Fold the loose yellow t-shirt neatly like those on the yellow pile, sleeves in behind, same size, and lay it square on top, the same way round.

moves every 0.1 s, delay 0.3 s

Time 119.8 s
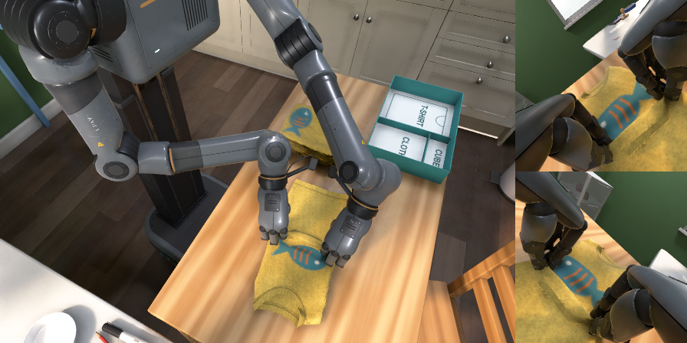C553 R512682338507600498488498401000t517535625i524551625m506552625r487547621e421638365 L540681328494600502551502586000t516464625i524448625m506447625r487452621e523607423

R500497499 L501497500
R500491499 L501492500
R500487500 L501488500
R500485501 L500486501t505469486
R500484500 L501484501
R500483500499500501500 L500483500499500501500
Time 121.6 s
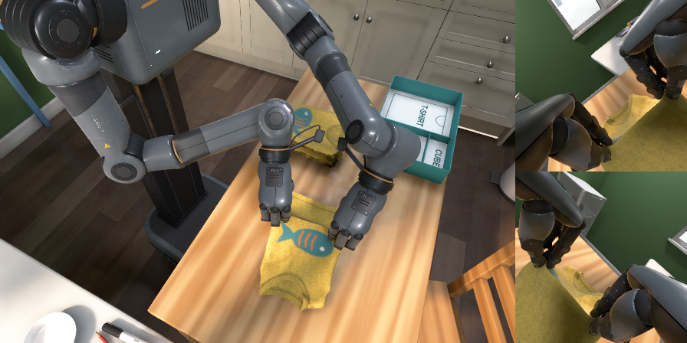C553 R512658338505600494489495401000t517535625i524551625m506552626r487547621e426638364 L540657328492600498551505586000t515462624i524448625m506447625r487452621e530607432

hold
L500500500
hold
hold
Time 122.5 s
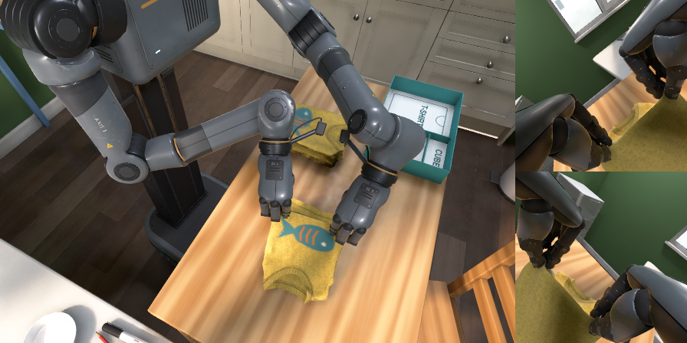C553 R512654338505600493488493401000t517535625i524551625m506552626r487547621e428638364 L540653329491600497551507586000t515462624i524448625m506447625r487452621e531606433

R499473501e501479500 L500473500e501478501
R500476500e501480500 L500476500e501479501
R500480500e500480500 L500480500e500480501
R500480500e499480500 L500480500e500480500
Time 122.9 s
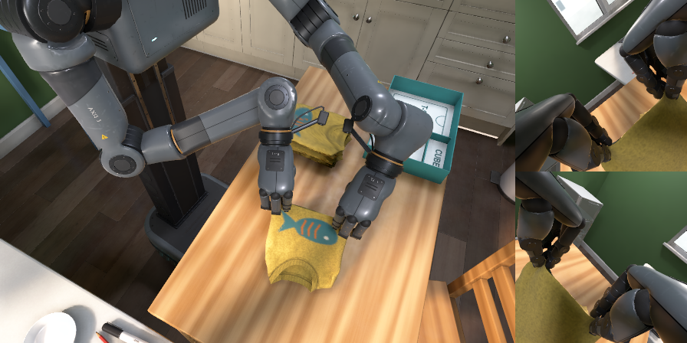C553 R512645338505600493489493401000t517535625i524551625m506552626r487547621e428631363 L540644328492600497551507586000t515462624i524448625m506447625r487452621e532599433

R499480500e499480500 L500480500e500480500
R499480500e499480500 L500481500e500480500
R500480500e499480500 L500480500e500480500
R500480500e499480500 L500480500e500480500
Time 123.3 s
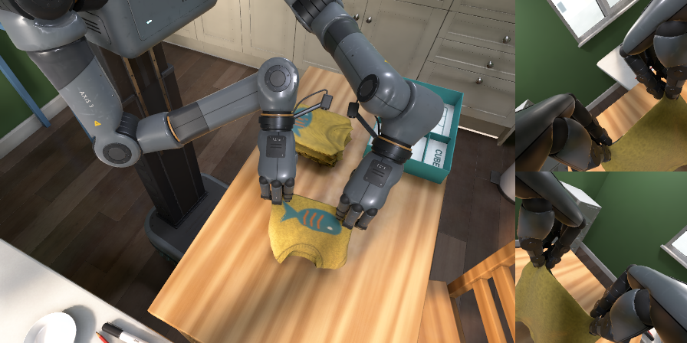C553 R512635338505600493488493401000t517535625i524551625m506552626r487547621e428622363 L540634328492600497551507586000t515462624i524448625m506447625r487452621e532590433

R500481500e499480500 L500481500e500480500
R500485500e497480500 L500485500e499481500
R499492501e497486500 L500492500e498488500
hold
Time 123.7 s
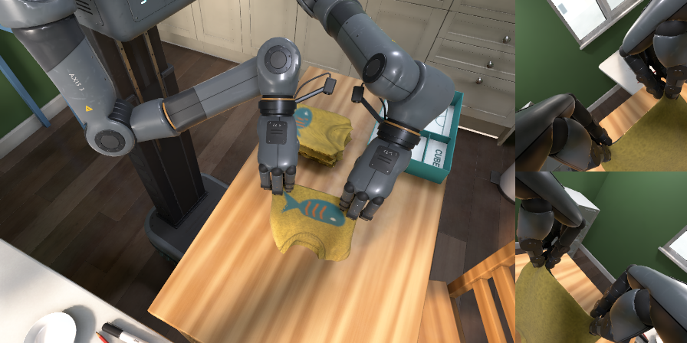C553 R512627338505600493488493401000t517535625i524551625m506552626r487547621e428613363 L540626328492600497551507586000t515462624i524448625m506447625r487452621e532581433

R500500500
hold
hold
hold
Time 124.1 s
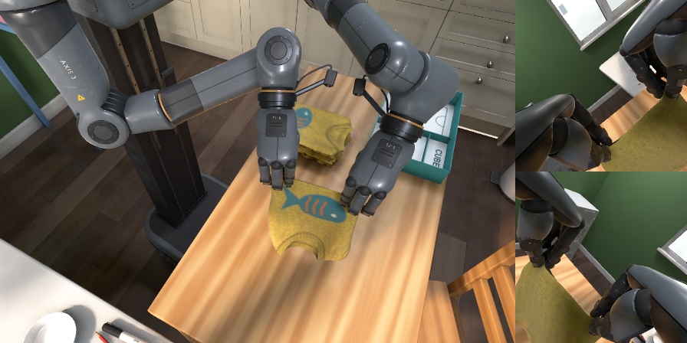C553 R511624338505600493488493401000t517535625i524551625m506552626r487547621e427607363 L540623328492600497551507586000t515462624i524448625m506447625r487452621e531576433

hold
hold
hold
hold
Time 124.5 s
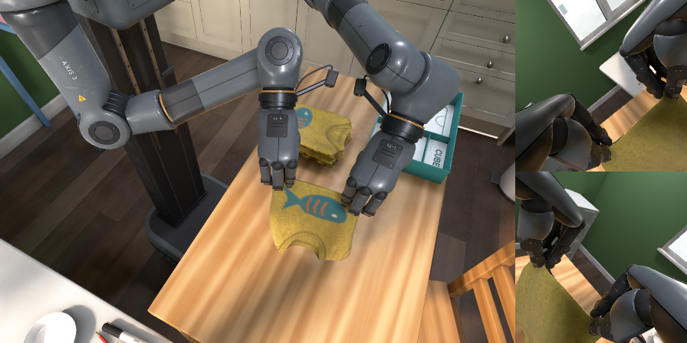C553 R512624338505600493488493401000t517535625i524551625m506552626r487547621e427608363 L540623328491600497551507586000t515462624i524448625m506447625r487452621e531576433

hold
hold
hold
hold
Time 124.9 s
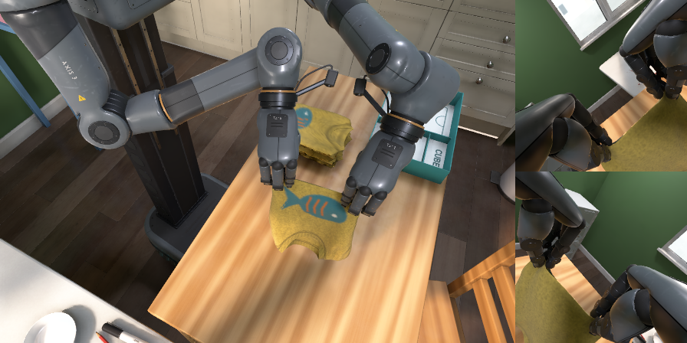C553 R512624338505600493488493401000t517535625i524551625m506552626r487547621e428608363 L540623328491600497551507586000t515462624i524448625m506447625r487452621e531576433

hold
hold
hold
hold
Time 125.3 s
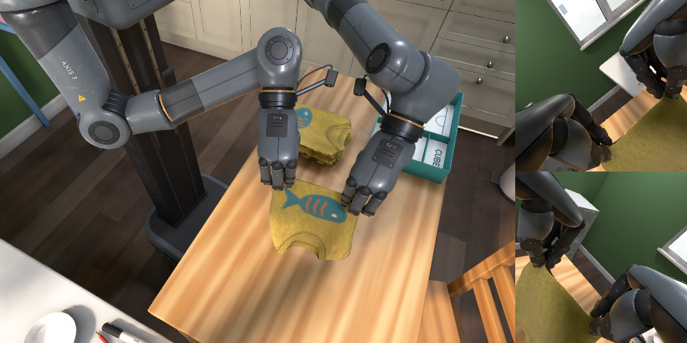C553 R512624338505600493488493401000t517535625i524551625m506552626r487547621e428608363 L540623328491600497551507586000t515462624i524448625m506447625r487452621e531576433

hold
hold
hold
L500499500e508492503
Le517481505
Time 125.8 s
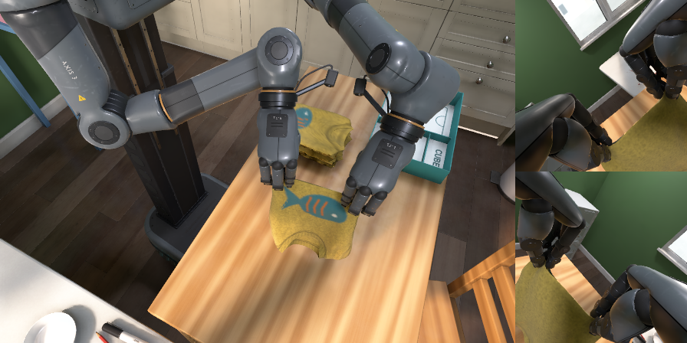C553 R512624338505600493488493401000t517535625i524551625m506552626r487547621e428608363 L540623328491600497551507586000t515462624i524448625m506447625r487452621e531576433

L500499500e519475504
L500499499499500500500e518472502
Le516471500
L499499500e514470498
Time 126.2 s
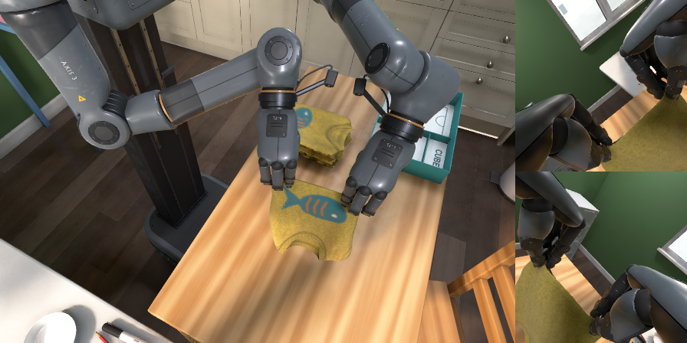C553 R512624338505600493488493401000t517535625i524551625m506552626r487547621e428608363 L540623328492600498551506586000t515462624i524448625m506447625r487452621e535572434

L499499500500501500500e510470495
Le507470493
R501500500499498500500 L503500502499498500500e507476498
R506500499497494501500 L508499505496494501500e509490511
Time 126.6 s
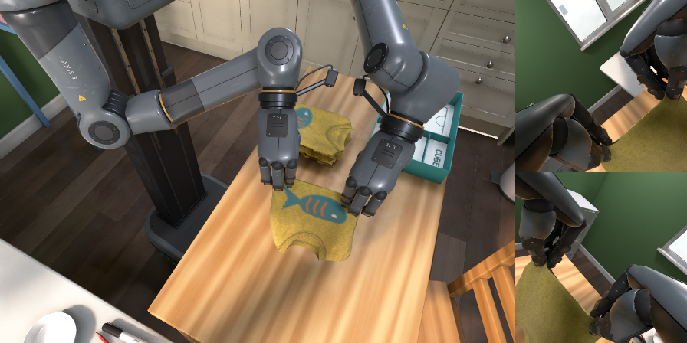C553 R512624338505600493488493401000t517535625i524551625m506552626r487547621e428608363 L540623328492600497551507586000t515462624i524448625m506447625r487452621e542560434

R510499499494490501500 L512499509494490502500e510501523
R511499500493489501500 L515499510493489502500e509503525
R511499499493488501500 L515499511493489502500e509498523
R511499498494488501500 L513499510493489501500e508497523
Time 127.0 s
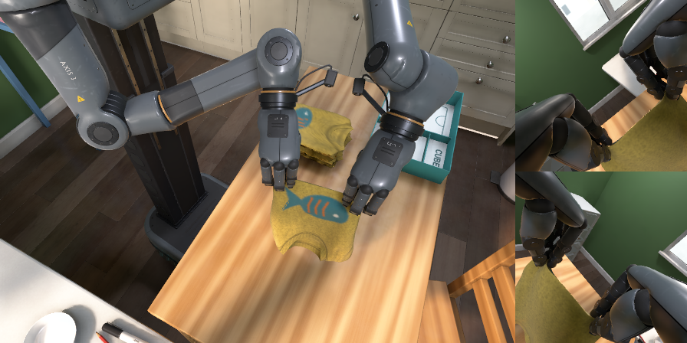C553 R513624337505599491493491401000t517535625i524551625m506552626r487547621e428607362 L542623329492599494547509588000t515461624i524448625m506447625r487452621e545550435

R511500497493489501500 L512499509493489501500
R511500497493489500500 L512500509493489501500
R511500497493488500500 L512500509493488500500
R511500498493488499500 L510499509493489500500e503501520
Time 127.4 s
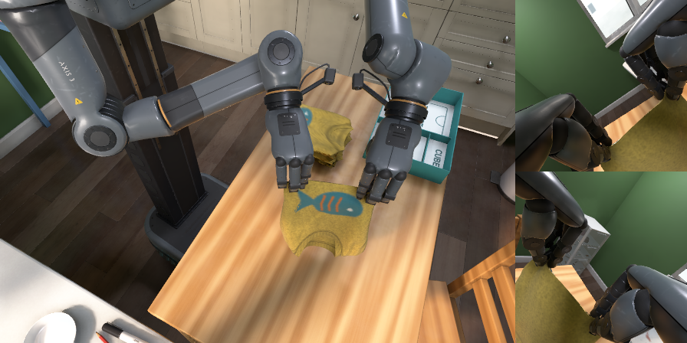C553 R518623336505598481510481402000t517536625i524551625m506552626r487547621e427606356 L548622333492598482531519593000t515461624i524448625m506447625r487452621e549550446

R510500498494489499500 L508499510493490501500
R510500498494489499500 L508501510493489500500
R511500498493488499500 L509501510493489499500
R512500498493488498500 L511501511493488499500
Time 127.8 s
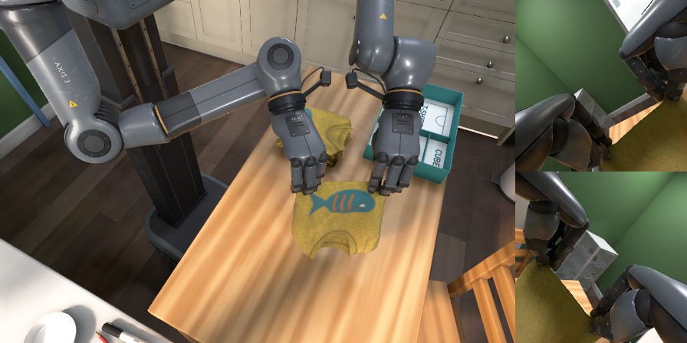C553 R523623335509596472527470408000t517536625i524551625m506552625r487547621e426605351 L554622337496596471515529595000t515461624i524448625m506447625r487452621e551548454

R512500497493489498500 L511501510493488499500
R511500497494489498500 L511502510493488498500m500510495
R511500497494488497500 L510501509493488497500
R512501497494488497500 L510502509494487497500
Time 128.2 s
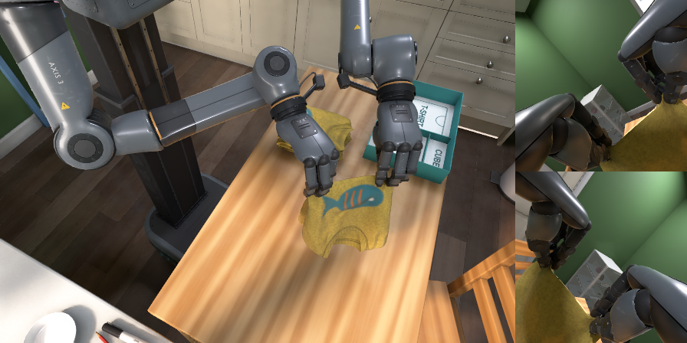C553 R528623333516592465541461418000t517536624i524551625m506551625r487547621e425603346 L557622340502592461500539592000t514461624i524448625m506447625r487452621e545567467

R512501497494489497500 L509502509494487497500e466535508
R512500497494489497500 L509502510494488497500e465532505
R513500497494488496500e498491484 L508501509494489497500e461532501
R513501498494488496500e498491484 L508502508494488496500e458530496
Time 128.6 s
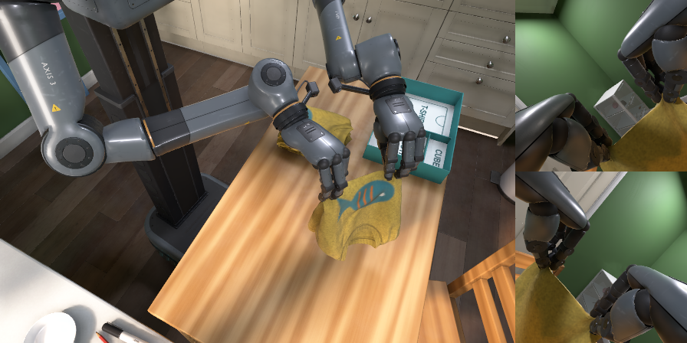C553 R534624332526588460553452430000t516536624i524551625m506551625r487547621e423601340 L562622344512588454485548587000t514461624i524448625m506446625r487452621e532585473

R513500497494489496500e499491486 L507502508494488495500e456527493
R513500497495489496500 L506502508495488496500
R513501498495488495500 L506502508495488496500
R514500498495488495500 L506502508495488495500
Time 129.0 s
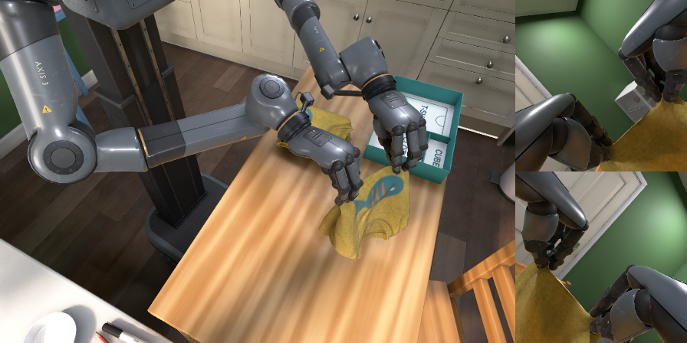C553 R541624331537582457562443445000t516537624i524551625m506551625r487547621e422597334 L566622347525582449473557578000t514461624i524448625m506446625r487452621e516598474

R514500497495488495500 L506502507495488495500
R514501497495488494500 L505502506496488495500e451507471
R512501498496490495500 L504502505497490495500e459502473
hold
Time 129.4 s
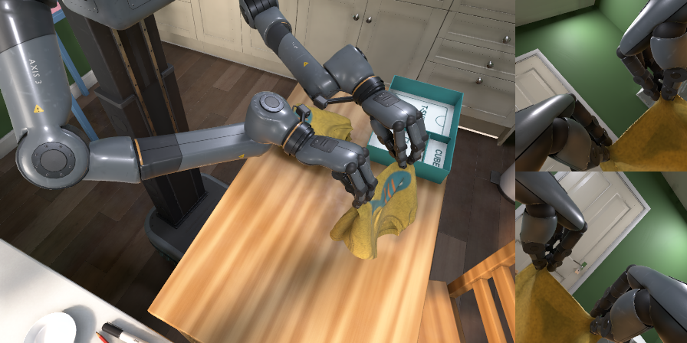C553 R547623330550576458566435461000t516537624i524551625m506551625r487547621e423594329 L569622351539576448464565567000t514461623i524448625m506446625r487452621e496607468

hold
hold
hold
hold
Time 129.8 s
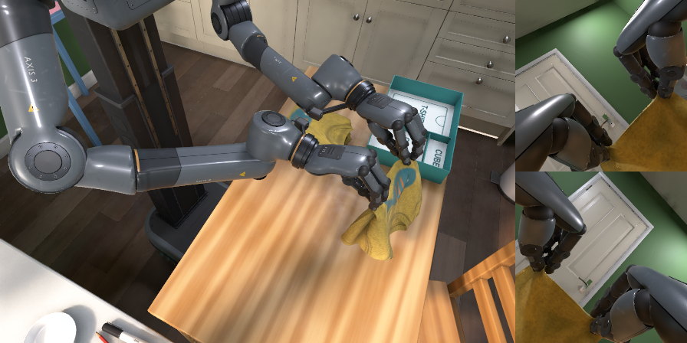C553 R552623329560570461566430474000t516537624i524551625m506551625r487547621e424591326 L571623352550571450460570559000t514461623i524448625m506446625r487452621e480609458

L499500500
L499499500
hold
hold
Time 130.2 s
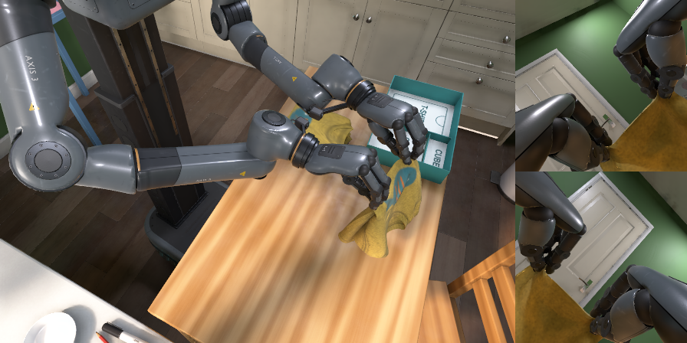C553 R552623329560570461566430474000t516537624i524551625m506551625r487547621e424591326 L571623353551571450460570559000t514461623i524448625m506446625r487452621e480609458

hold
hold
hold
hold
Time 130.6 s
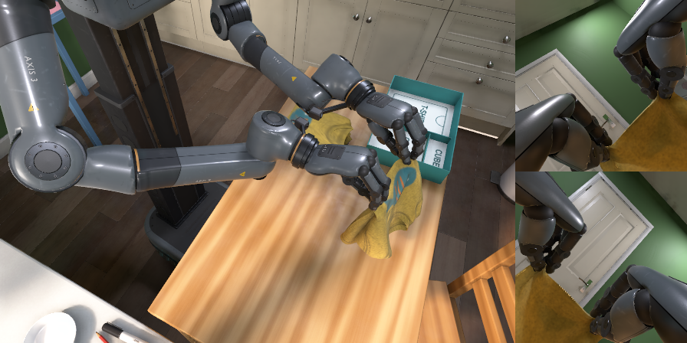C553 R552623329560570461566430473000t516537624i524551625m506551625r487547621e424591326 L571622353551571450460570559000t514461623i524448625m506446625r487452621e480609458

hold
hold
hold
hold
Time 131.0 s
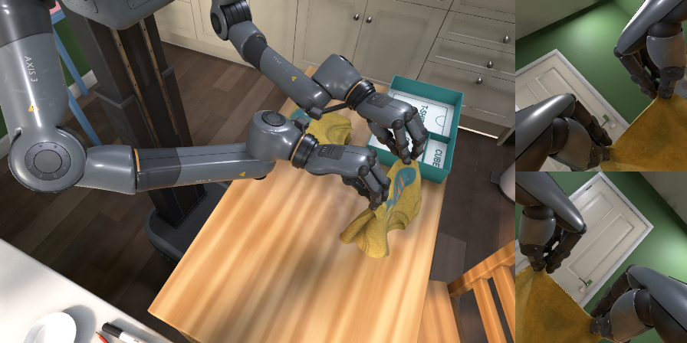C553 R552623329560570461566430473000t516537624i524551625m506551625r487547621e424591326 L571622352551571450460570559000t514461623i524448625m506446625r487452621e480609458

hold
hold
hold
hold
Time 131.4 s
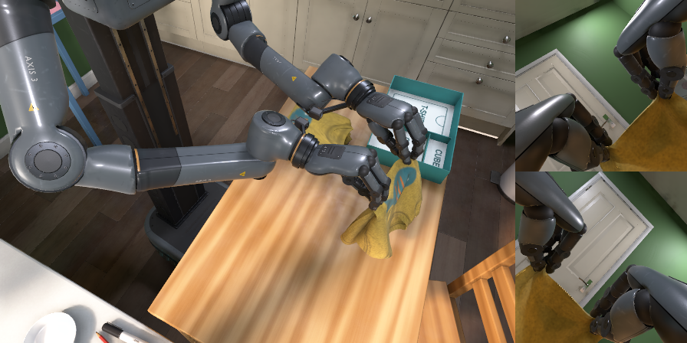C553 R552623329560570461566430473000t516537624i524551625m506551625r487547621e424591326 L571622353551571450460570559000t514461623i524448625m506446625r487452621e480609458

hold
hold
hold
hold
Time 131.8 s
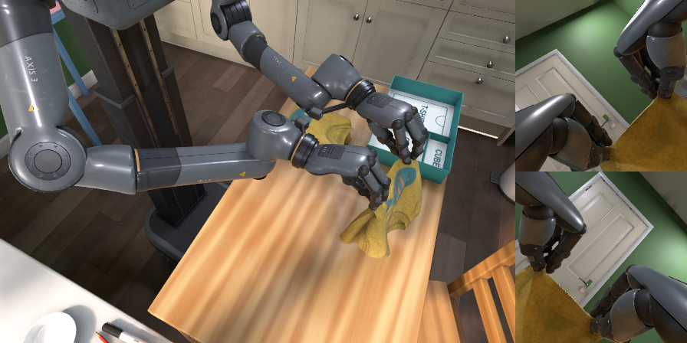C553 R552623329560570461566430473000t516537624i524551625m506551625r487547621e424591326 L571622353551571450460570559000t514461623i524448625m506446625r487452621e480609458

hold
hold
R507502496501498501500 L506502498500498501500
R515504493501496502500 L512505495501496502500e506498489
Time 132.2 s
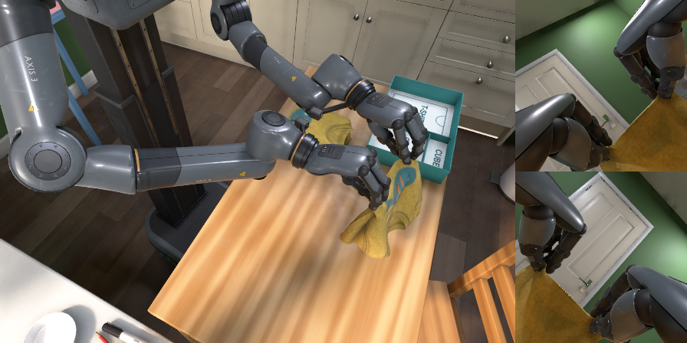C553 R552623329560570461566430473000t516537624i524551625m506551625r487547621e424591326 L571622353551571450460570559000t514461623i524448625m506446625r487452621e480609458

R519505492502496502500 L514506493502496503500
R519506492502496502500 L515506494502496502500e511498490
R518505493501496502500 L515505495501496502500e511497490
R517504493501496502500 L514505495502496503500e512497490
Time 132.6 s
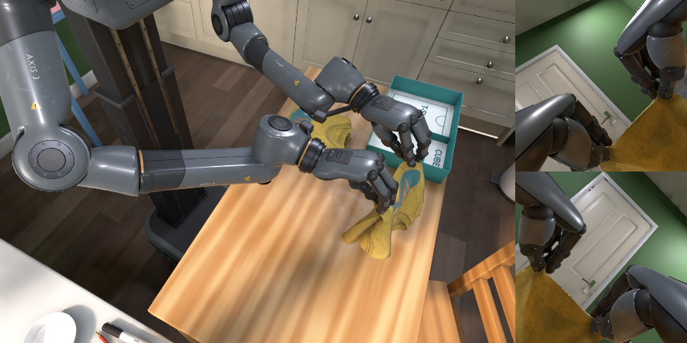C553 R556624327560572464568431475000t516537624i524551625m506551625r487547621e426591326 L574624351551572453457569558000t514461623i524448625m506446625r487452621e481608455

R518504493502495503500 L513505495502496503500e513496491
R517506493502495503500 L513506495501497502500e513496492
R514508494501496502500 L511508496502497502500e510497492
R511510496501497502500 L507510497502497502500e506497493
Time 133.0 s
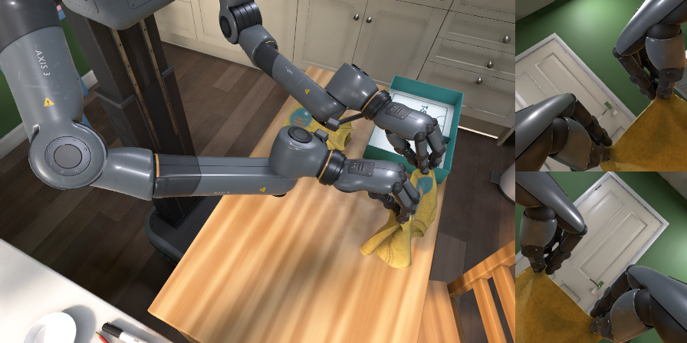C553 R564627324559575469572434477000t516537624i524551625m506551625r487547621e433589325 L581626349551575458450565557000t514461623i524449625m506446625r487452621e487607451

R509510496502497503500 L505510498501497503500e505497493
R508509496502497503500 L505510498501497503500e505497493
R508511497501497503500 L505511498502497503500e506497493
R508510497501497502500 L504511498502497502500e506498495
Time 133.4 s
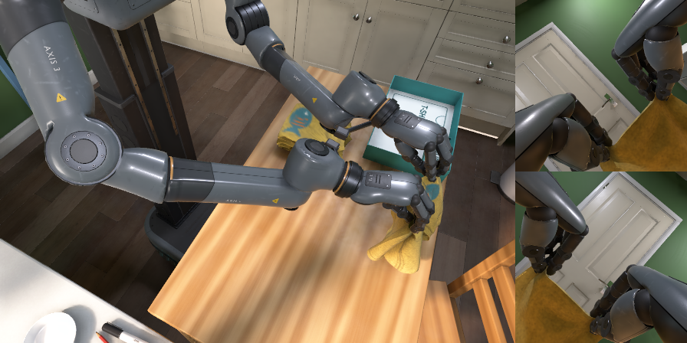C553 R571631322558578475575437480000t516537624i524551625m506551625r487547621e439587326 L586630348550578463445562556000t514461623i524449625m506446625r487452621e491605448

R501509500 L499509501e502500501
R493507504 L493507504e498503507
R489506506 L490505506e496503509
R488505506 L489506507e496503510
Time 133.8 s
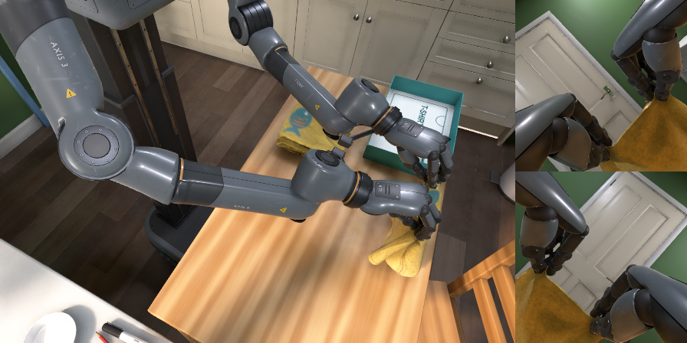C553 R574636320556580478578441482000t516537624i524551625m506551625r487547621e443586327 L588635347549580467441559555000t514461623i524449625m506446625r487452621e494604445

R488504506 L488504506e497504513
R488504506 L488503507500500501500e500504516
R488502506 L489502507e502503517
R488502507 L488502507e503503517
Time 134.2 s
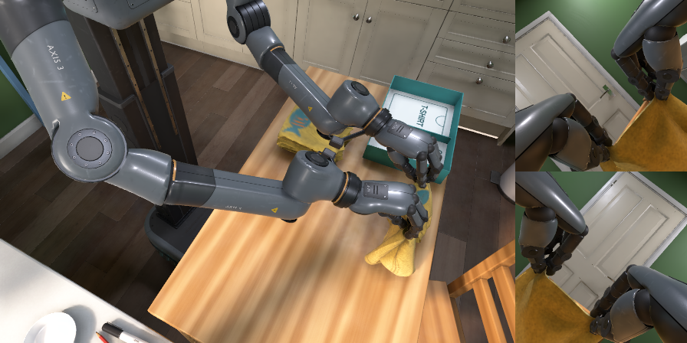C553 R569638323556580479578441482000t516537624i524551625m506551625r487547621e440588327 L583638350549580467441559555000t514461623i524449625m506446625r487452621e492605448

R487502507 L487501507e503502517
R487502507 L487502507e504501517
R487502507 L488502507e505501517
R488502507 L488502507e505500517
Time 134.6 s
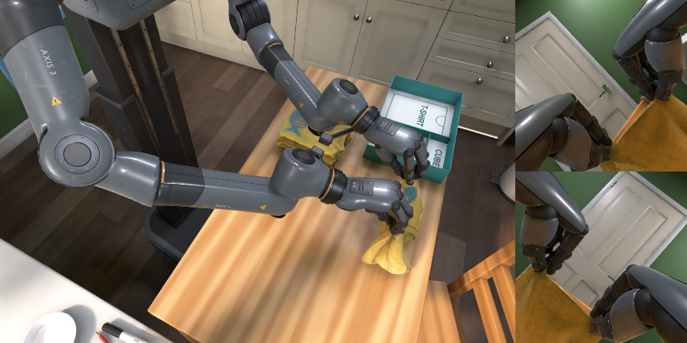C553 R564640326556580478578441482000t516537624i524551625m506551625r487547621e435589326 L578639352549581467440559555000t514461623i524449625m506446625r487452621e492607456

R487502507 L487502507e505499516
R486502508 L486502507e504499516
R485503508 L486502507e499501513
R486502508501500500500 L486502507e494502511
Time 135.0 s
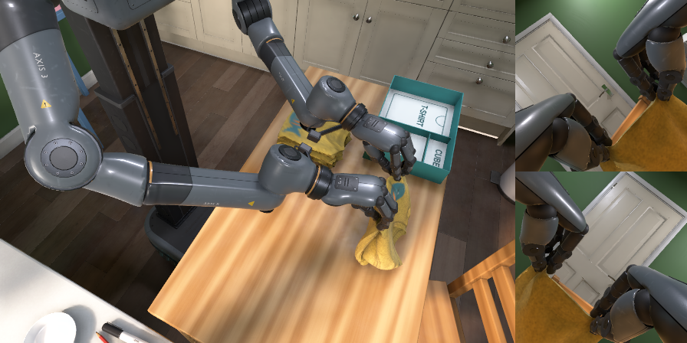C553 R558640329556580479578441482000t516537624i524551625m506551625r487547621e430590326 L572640355549581466440559555000t514461623i524449625m506446625r487452621e494607463

R486502507 L486502508
R486502507 L486502507
R486502507e490499498 L486503507
R486502508 L486502508
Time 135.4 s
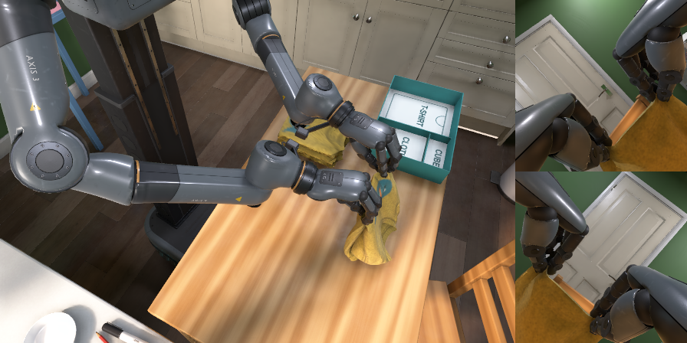C553 R552642332556580479578441482000t516537624i524551625m506551625r487547621e425591325 L566641359549581467440559555000t514461623i524449625m506446625r487452621e494608469

R486502507 L486503508
R487503507 L487502507
R492501505 L492501504
hold
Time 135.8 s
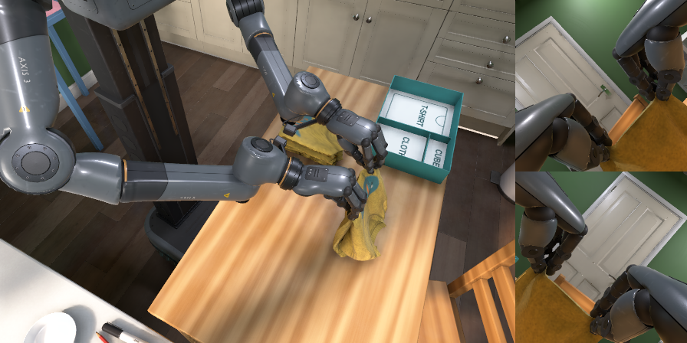C553 R546643335556580479578441482000t516537624i524551625m506551625r487547621e420591325 L560642362548581466440559555000t514461623i524449625m506446625r487452621e489608473

hold
hold
L500500500
hold
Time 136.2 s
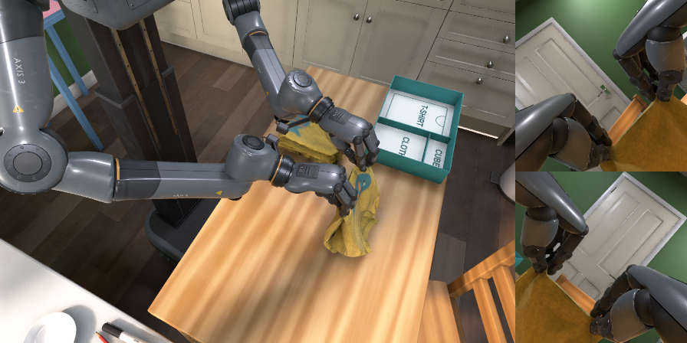C553 R543643337556580479578441482000t516537624i524551625m506551625r487547621e416591325 L557642363548581466440559555000t514461623i524449625m506446625r487452621e487608475

hold
hold
hold
hold
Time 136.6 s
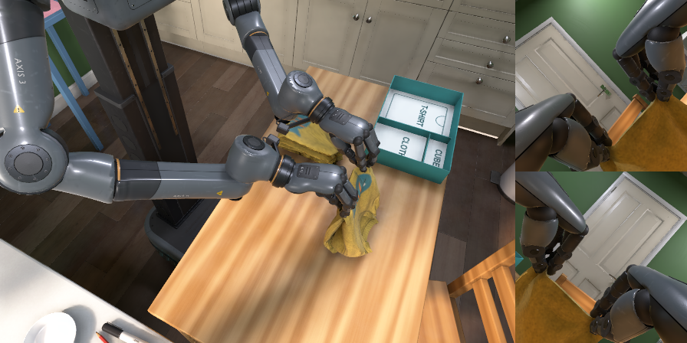C553 R543643337556580479579441482000t516537624i524551625m506551625r487547621e417591325 L557642363548581466440559555000t514461623i524449625m506446625r487452621e487608475

hold
R494503502 L494503502
R488507504500500501500 L488507504
R485508504 L485508505501500501500
R485509504501500501500 L485509505
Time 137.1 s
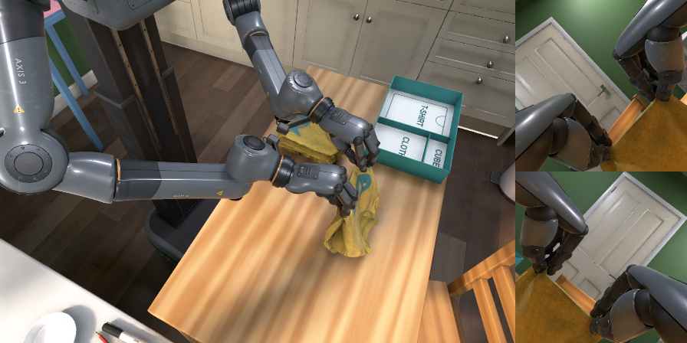C553 R543643337556580479579441482000t516537624i524551625m506551625r487547621e417591325 L557642363548581466440559555000t514461623i524449625m506446625r487452621e487608475

R486509505501500501500 L486508504500500501500
R486509505 L486509505500500501500
R487508505501500501500e492497499 L486509505501500501500
R487508505501500502500 L486509505501500501500
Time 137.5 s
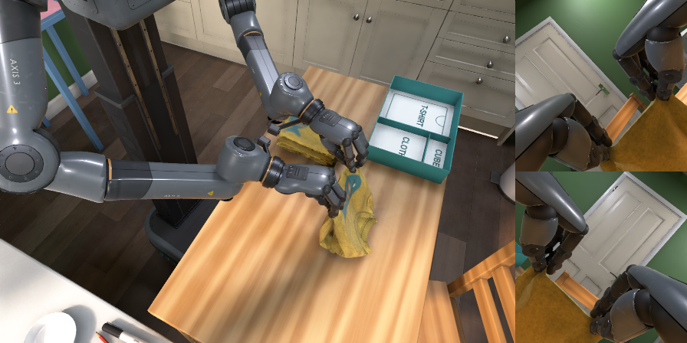C553 R537647338555581479579442481000t516537624i524551625m506551625r487547621e412592326 L551646365548581467440558555000t514461623i524449625m506446625r487452621e483608477

R487509504 L487509504501500502500
R488510503501500502500 L489510504501500502500
R489510503 L489510503501500502500
R489510503501500502500 L489510503
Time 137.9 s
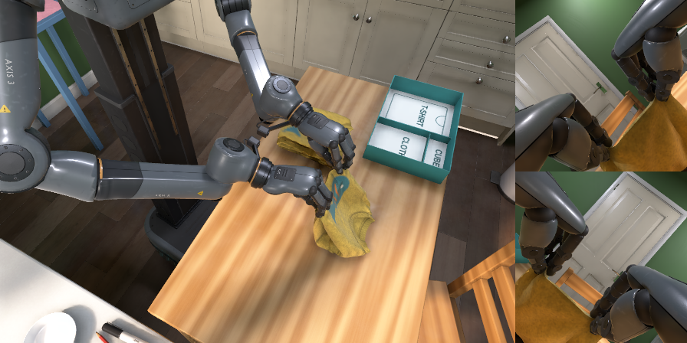C553 R531650340553582480580444481000t516537624i524551625m506551625r487547621e409591326 L545650367547582468439556555000t514461623i524449625m506446625r487452621e480608479

R489510503 L489510503501500501500
R489510504501500501500 L489510504501500502500
R489510504501500502500 L489509504501500502500
R489510503 L489510504501500502500
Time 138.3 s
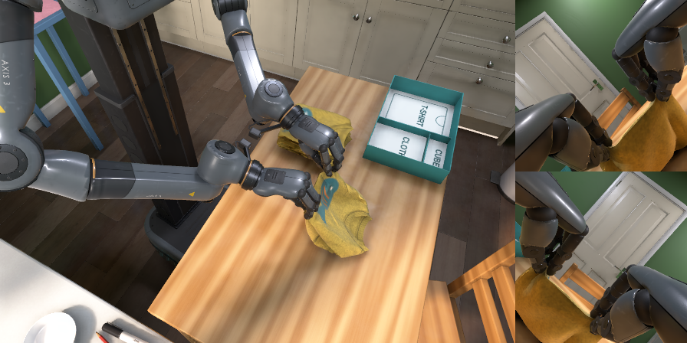C553 R526655342551584481582446480000t516537624i524551625m506551625r487547621e406591327 L540654368544584469437554556000t514461623i524449625m506446625r487452621e477608480

R489510503501500502500 L488510503501500502500
R490510503 L489509503
R494506503 L494506502500500501500
hold
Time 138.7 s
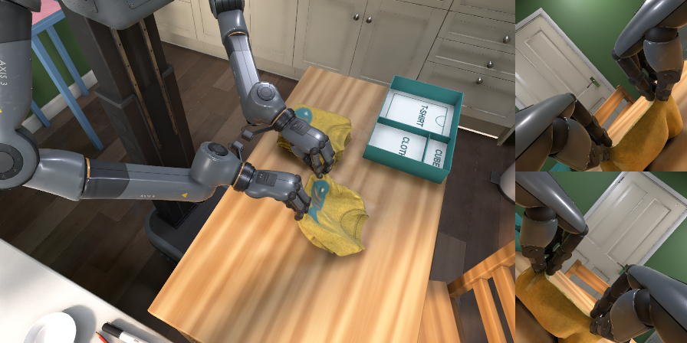C553 R521659343549585482583448479000t516537624i524551625m506551625r487547621e403591328 L535658370542586470436552557000t514461623i524449625m506446625r487452621e475608481

R500499500 L500500500
hold
hold
hold
